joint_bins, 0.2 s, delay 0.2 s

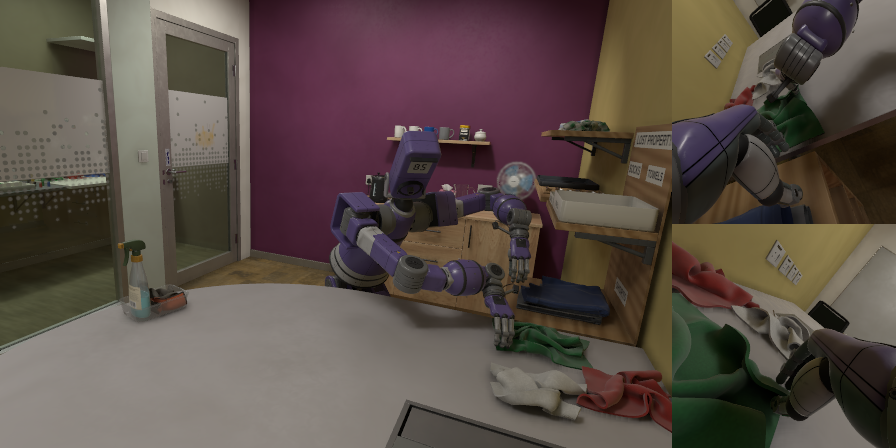R joints 106 1 -89 81 18 -110 106, 606 22 23, 27 -20 -94, 76 -55 34, 17, tips 15 32 124, 21 63 125, 5 63 125, -12 62 122. L joints 53 101 -17 127 106 -48 -11, 425 282 132, 0 -1 -100, -74 67 0, 47, tips 15 -16 125, 21 -78 126, 4 -78 126, -12 -79 121. Torso joints 277. Base. Camera 1298 -984 617, -84 50 -22, 50 87 4

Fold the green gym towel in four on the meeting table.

131 127 123 126 131 129 131 0 130 141 120 127 120 125 128 123 126 128 128 128 128 128 128 128 128 128 128 123 128 128 128 128 128 128 128 128 128 128 128 128 128 128 128 128
